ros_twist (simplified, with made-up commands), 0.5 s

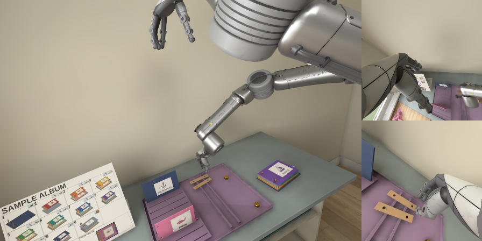R 744 -79 65, 0 0 -100, 79 -61 0, 24, tips 15 31 134, 25 71 135, 7 71 135, -11 71 131. L 691 75 706, 0 0 -100, -100 0 0, 104, tips 9 10 133, 25 -112 135, 6 -113 135, -11 -113 131. Base. Camera 379 609 690, 51 -77 -38, -86 -48 -18

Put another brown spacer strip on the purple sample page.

right_twist: {linear: {x: 0.003, y: -0.004, z: -0.060}, angular: {x: 0.00, y: 0.01, z: 0.00}}
right_gripper: {position: 0.024}
right_thumb: {thumb_x: 0.000, thumb_y: 0.000, thumb_z: 0.000}
right_index: {index_x: 0.000, index_y: 0.000, index_z: 0.000}
right_middle: {middle_x: 0.000, middle_y: 0.000, middle_z: 0.000}
right_ring: {ring_x: 0.000, ring_y: 0.000, ring_z: 0.000}
left_twist: {linear: {x: 0.000, y: 0.000, z: 0.000}, angular: {x: 0.00, y: 0.00, z: 0.00}}
left_gripper: {position: 0.104}
left_thumb: {thumb_x: 0.000, thumb_y: 0.000, thumb_z: 0.000}
left_index: {index_x: 0.000, index_y: 0.000, index_z: 0.000}
left_middle: {middle_x: 0.000, middle_y: 0.000, middle_z: 0.000}
left_ring: {ring_x: 0.000, ring_y: 0.000, ring_z: 0.000}
cmd_vel: {linear: {x: 0.000, y: 0.000}, angular: {z: 0.000}}
